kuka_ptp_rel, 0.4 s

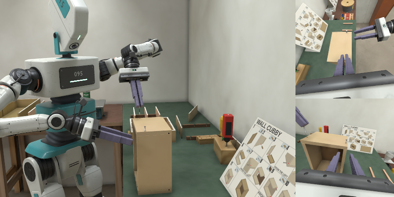R joints 41 59 -50 115 -114 25 1, 565 -123 222, 66 67 -34, 71 -70 0, 40. L joints 119 39 -100 119 -93 62 51, 479 46 312, 48 -33 -82, -57 -82 0, 6. Torso joints 387. Base. Camera 1258 -880 577, -61 77 -20, 79 62 -2

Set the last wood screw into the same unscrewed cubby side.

L: PTP_REL {A1 -1.47, A2 0.04, A3 -0.96, A4 0.80, A5 -2.48, A6 -1.01, A7 1.19}
L: GRIP(0.3)
